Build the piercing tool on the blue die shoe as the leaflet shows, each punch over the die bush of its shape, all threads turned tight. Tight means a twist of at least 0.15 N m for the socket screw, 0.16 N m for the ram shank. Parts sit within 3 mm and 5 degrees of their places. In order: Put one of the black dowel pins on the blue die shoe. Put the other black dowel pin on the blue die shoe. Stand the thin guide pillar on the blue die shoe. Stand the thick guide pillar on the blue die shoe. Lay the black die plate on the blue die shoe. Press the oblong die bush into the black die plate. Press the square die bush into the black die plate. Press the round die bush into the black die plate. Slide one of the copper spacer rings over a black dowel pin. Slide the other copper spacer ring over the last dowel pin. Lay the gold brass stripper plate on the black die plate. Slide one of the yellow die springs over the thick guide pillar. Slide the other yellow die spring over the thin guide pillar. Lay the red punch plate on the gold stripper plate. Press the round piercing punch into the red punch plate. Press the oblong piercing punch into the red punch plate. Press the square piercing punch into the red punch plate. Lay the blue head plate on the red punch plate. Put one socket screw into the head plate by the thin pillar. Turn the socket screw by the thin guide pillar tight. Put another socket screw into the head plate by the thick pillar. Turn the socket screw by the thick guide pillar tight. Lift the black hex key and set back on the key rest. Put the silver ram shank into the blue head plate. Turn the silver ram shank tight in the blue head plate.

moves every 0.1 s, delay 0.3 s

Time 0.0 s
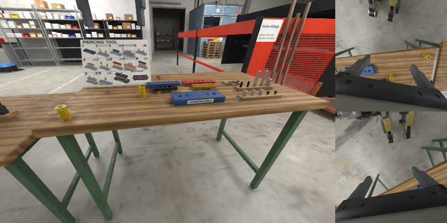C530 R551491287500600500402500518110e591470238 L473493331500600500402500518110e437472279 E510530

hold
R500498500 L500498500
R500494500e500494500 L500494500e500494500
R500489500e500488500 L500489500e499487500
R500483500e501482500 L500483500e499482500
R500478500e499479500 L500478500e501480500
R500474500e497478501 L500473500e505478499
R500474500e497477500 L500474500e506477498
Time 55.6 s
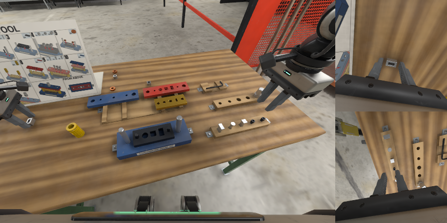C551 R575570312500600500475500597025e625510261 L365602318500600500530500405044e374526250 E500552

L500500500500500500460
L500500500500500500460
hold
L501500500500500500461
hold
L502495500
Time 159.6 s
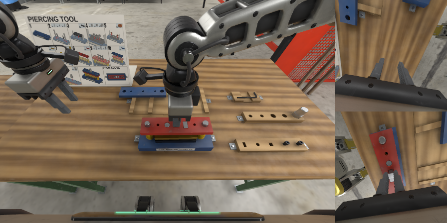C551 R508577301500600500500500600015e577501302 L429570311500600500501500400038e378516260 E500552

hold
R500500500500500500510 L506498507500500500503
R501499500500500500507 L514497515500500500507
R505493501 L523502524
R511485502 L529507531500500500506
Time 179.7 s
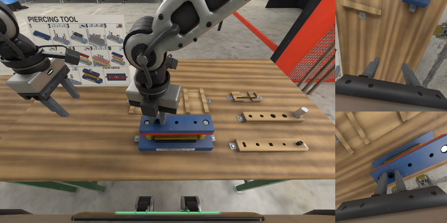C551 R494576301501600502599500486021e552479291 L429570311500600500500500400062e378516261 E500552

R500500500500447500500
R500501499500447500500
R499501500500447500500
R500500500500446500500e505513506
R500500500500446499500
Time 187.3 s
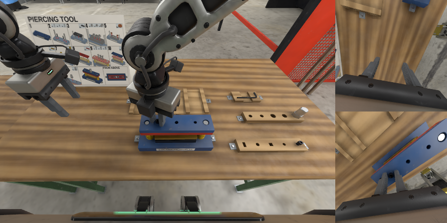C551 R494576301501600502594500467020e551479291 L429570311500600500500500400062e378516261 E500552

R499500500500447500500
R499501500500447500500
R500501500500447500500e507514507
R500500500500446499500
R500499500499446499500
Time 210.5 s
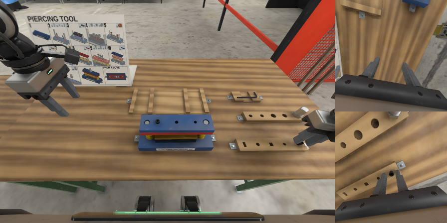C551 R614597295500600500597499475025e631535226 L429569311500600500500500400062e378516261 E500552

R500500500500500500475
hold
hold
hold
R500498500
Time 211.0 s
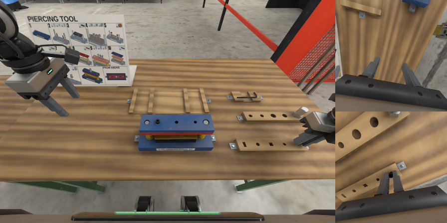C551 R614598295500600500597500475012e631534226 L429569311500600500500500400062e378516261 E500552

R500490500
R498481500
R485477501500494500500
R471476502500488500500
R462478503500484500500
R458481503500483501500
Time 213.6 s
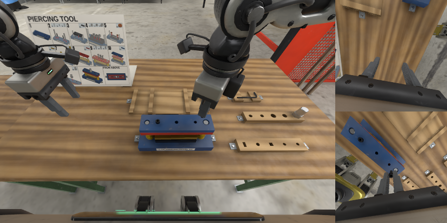C551 R524564301500600500552500585012e596498292 L429570311500600500500500400062e378516261 E500552

hold
hold
R500500500
hold
hold
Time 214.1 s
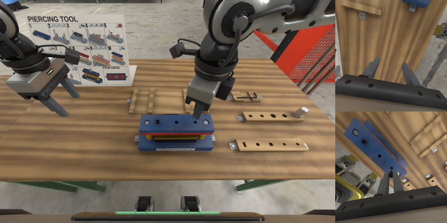C551 R522566301500600500549500587012e593498294 L429570311500600500500500400062e378516261 E500552

R500507501
R500514502
R500514501
R500510500
R500508500
R500509500
R500509500
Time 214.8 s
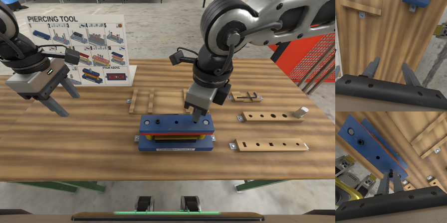C552 R522571301500600500549500587012e592501295 L429570311500600500500500400062e378516261 E500552

R500509500
hold
hold
hold
R499501500500521500500
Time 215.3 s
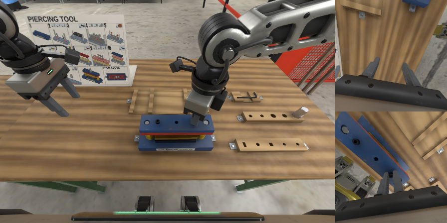C551 R522575301500600500549500587012e592503296 L429570311500600500500500400062e378516261 E500552

R499501500501543500500e499491498
R499501500501552500500
R499501500500552500500
R499501500500552500500
R499501500500553500500e496491498
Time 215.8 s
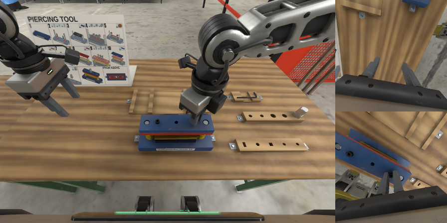C551 R522575302500600500579500561012e592501296 L429570311500600500500500400062e378516261 E500552

R499501500500553501500
R499501500500553500500
R499501500500553500500e495489497
R499501500500552500500
R499501500500552500500
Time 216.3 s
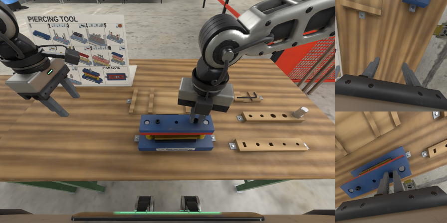C551 R522575302500600500595500469012e590497295 L429570311500600500500500400062e378516261 E500552

R499501500500551501500
R499501500500540501500
R499501500500528500500e495492498
R499501500500523500500e492487496
R498501499500521500500e476464485
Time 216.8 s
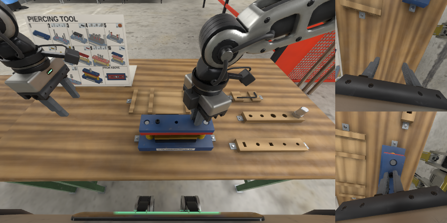C551 R522575302500600500532500405012e588492293 L429569311500600500500500400062e378516261 E500552

R499501499500519500500e463451477
R499501500500512500500e472467482
hold
hold
hold
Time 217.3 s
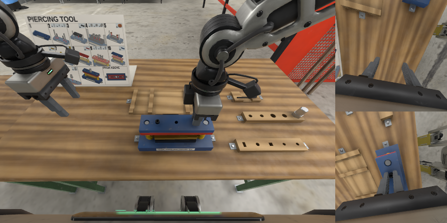C551 R522575302500600500493500400012e579479287 L429570311500600500500500400062e378516261 E500552

R499501500500500500510
R499501500500500501508
hold
hold
R500500500500495500500
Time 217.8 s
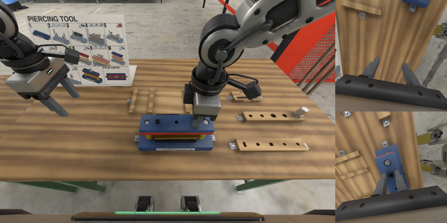C551 R522575301500600500492500400020e576475285 L429569311500600500500500400062e378516261 E500552

R500500500500476500500
R500500500500456500500
R500500500500448500500
R500500501500447500500
R500500501501447500500
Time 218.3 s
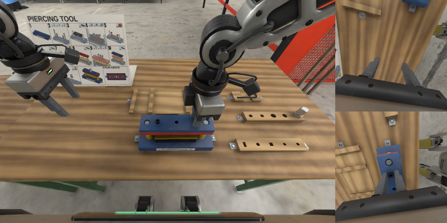C551 R522575301500600500515500401020e578477286 L429569311500600500500500400062e378516261 E500552

R500500500501446500500
R500500499500446500500e507511506
R500500500500447500500
R500500500500447500500
R500500500500446500500
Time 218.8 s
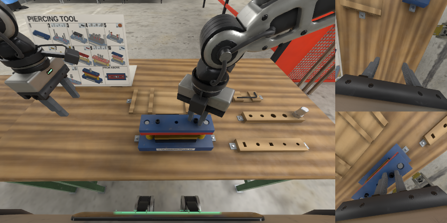C551 R522575301500600500591500459020e584485290 L429569311500600500500500400062e378516261 E500552

R500500500500446500500
R500500500500447500500e504509503
R500500500500447500500
R500500500500447500500
R500500500500446500500
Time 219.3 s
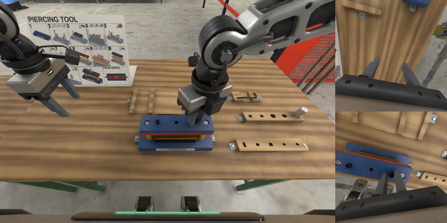C551 R522576301500600500585500553020e588492293 L429570311500600500500500400062e378516261 E500552

R500500500500446500500e503508502
R500500500500447500500
R500500500500447500500
R500501500500446500500e503509503
R500500500500446500500
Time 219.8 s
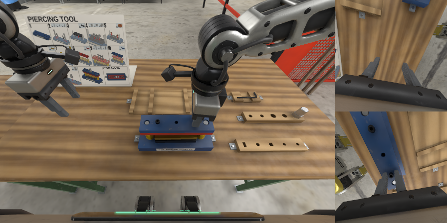C551 R522575301500600500502500600020e590497295 L429570311500600500500500400062e378516261 E500552

R500500500500447500500
R500500500500447500500e502506501
R500501500500446500500
R500500500500446500500
R500500500500447500500e501507502
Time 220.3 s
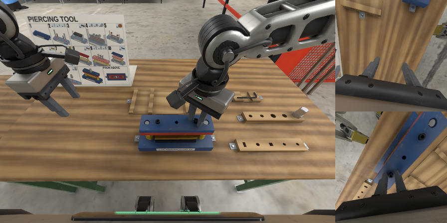C551 R522575302500600500418500557020e592502296 L429570311500600500500500400062e378516261 E500552

R500500500500447500500
R500500500500446500500
R500500500500446500500e501505501
R500500500500447500500
R500500500500452499500
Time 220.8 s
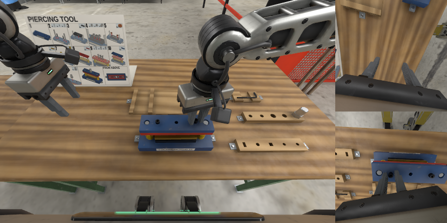C551 R522575301500600500407500463020e593506297 L429570311500600500500500400062e378516261 E500552

R500500500500470500500
R500500500
R500500500500499500500
R500500500500500499480
hold
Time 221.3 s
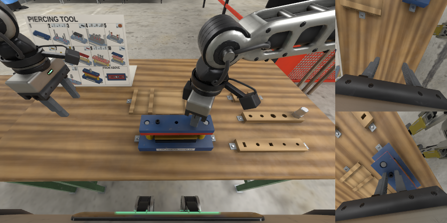C551 R522575302500600500459500409020e593509298 L429570311500600500500500400062e378516261 E500552

hold
hold
R500500500500506500500
R500501500500525500500e500495499
R500501500500543500500
R500501499500551500500
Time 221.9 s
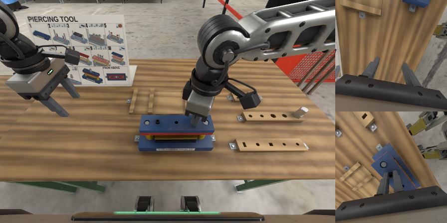C551 R522575302500600500459500409012e593509298 L429570311500600500500500400062e378516261 E500552

R500501499500553500500e500492498
R500501499500554500500
R500501499500554500500
R500501499500553500500
R499501499500553500500e498493499
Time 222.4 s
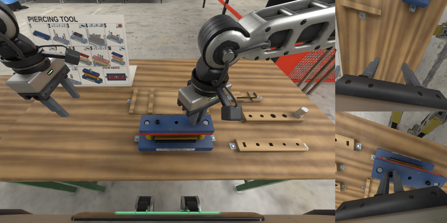C552 R522575302500600500409500459012e593506297 L429570311500600500500500400062e378516261 E500552

R499501499500554500500
R499501499500554500500e497491498
R499501499500553500500
R499501499500553500500
R499501499500554501500e496492498
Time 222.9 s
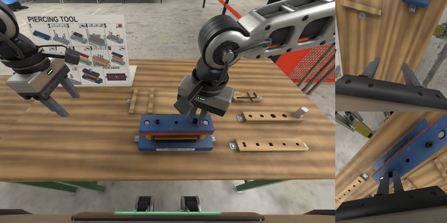C551 R522575302500600500416500554012e592503296 L429570311500600500500500400062e378516261 E500552

R499501500500554501500
R499501500500553500500e496489497
R499501500500553500500
R498501500500554500500
R499501500500554500500
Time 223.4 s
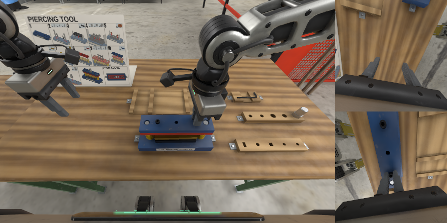C551 R523575302500600500500500600012e591498295 L429570311500600500500500400062e378516261 E500552

R499501500501553500500e494488497
R499501500501553500500
R499501501500554500500
R499501501500554500500e493488496
R499501501500553500500
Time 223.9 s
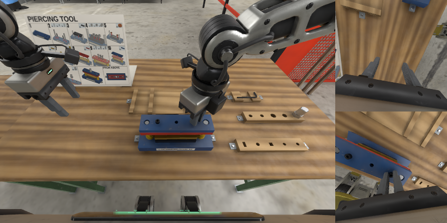C551 R522575301500600500583500556012e588493293 L429569311500600500500500400062e378516261 E500552

R499501501501553500500
R500501501501554500500e491485494
R500501501500554500500
R500501501500553500500
R500501500500553500500
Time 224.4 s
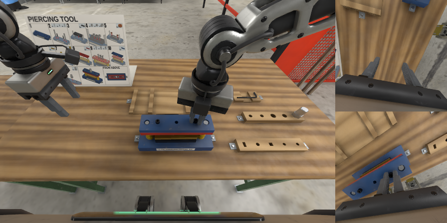C551 R522575301500600500592500461012e585487291 L429570311500600500500500400062e378516261 E500552

R500501500500554500500
R500501500500549500500e483481490
R500501500500529500500
R500501500500510500500
hold
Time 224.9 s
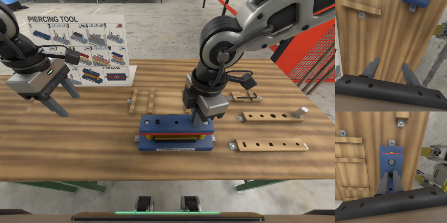C551 R522576301500600500518500402012e580479288 L429570311500600500500500400062e378516261 E500552

hold
R500501500500499500510
R500501500500499500508
hold
hold
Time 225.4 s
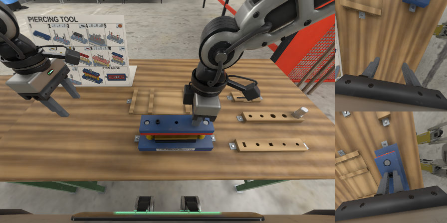C551 R522576302500600500491500400012e576476286 L429570311500600500500500400062e378516261 E500552

R500500500500495500500
R500500500500476500500
R500500500500457500500
R500500500500448500500
R500500500500446500500
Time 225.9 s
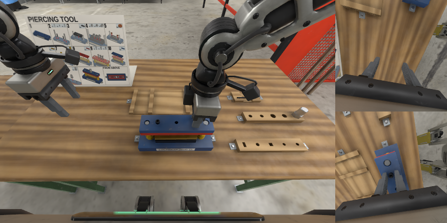C551 R522576301500600500494500400020e577476286 L429570311500600500500500400062e378516261 E500552

R500500500500446500500
R500500500500447500500
R500500500501447500500e508511504
R500500500500447500500
R500500500500446500500
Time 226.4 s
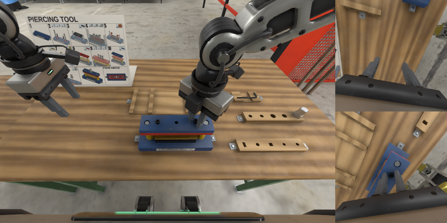C551 R522576301500600500575500434020e583484290 L429570311500600500500500400062e378516261 E500552

R500500501500446500500
R500500500500447500500e506511504
R500500500500447500500
R500500500500446500500e505509503
R501500500500446500500
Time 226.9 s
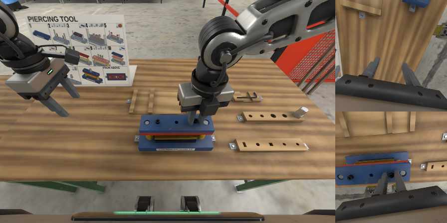C551 R522576301500600500596500526020e587491293 L429570311500600500500500400062e378516261 E500552

R500500500500447500500
R500500500500447500500e503509502
R500500500500447500500
R500500500500446500500
R500500500500446500500e502508503
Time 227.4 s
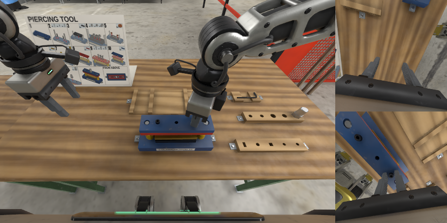C551 R522576302500600500531500595020e590497295 L429570311500600500500500400062e378516261 E500552

R500500500500446500500
R500500500500447500500
R500501500500447500500e500508502
R500501500500447500500
R500500500500446500500
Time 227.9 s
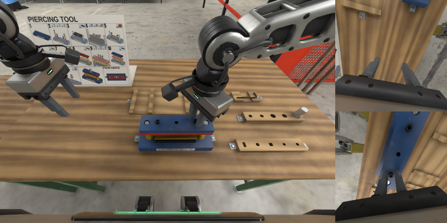C551 R522576301500600500438500578020e592501296 L429570311500600500500500400062e378516261 E500552

R500500500500446499500e501506502
R500500500500446499500
R499500500500447500500
R500500500500447500500e502505501
R500500500500446500500
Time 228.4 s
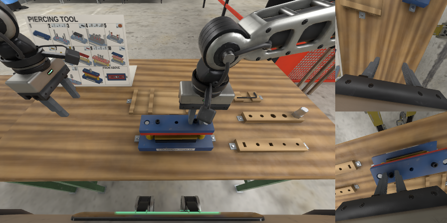C551 R522576302500600500400500491020e593505297 L429570311500600500500500400062e378516261 E500552

R500500500500451500500
R500500500500471500500
R500500500500490500500
hold
R500500500500500500480
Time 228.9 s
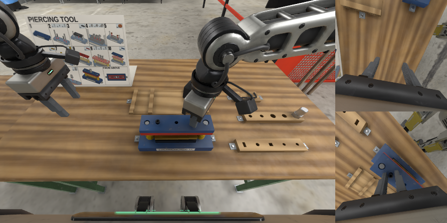C551 R522576301500600500451500413020e593509298 L429570311500600500500500400062e378516261 E500552

hold
hold
hold
hold
hold
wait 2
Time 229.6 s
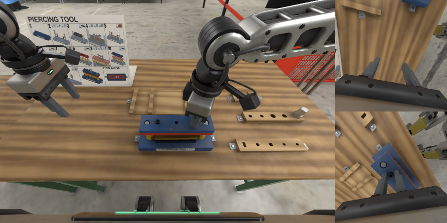C551 R522576301500600500459500409020e593509298 L429570311500600500500500400062e378516261 E500552

R500500500500505500500
R500500500500524500500e498494499
R500500500500543500500
R500500500500552500500
R500500499500554500500e497494499
R500500499500554500500
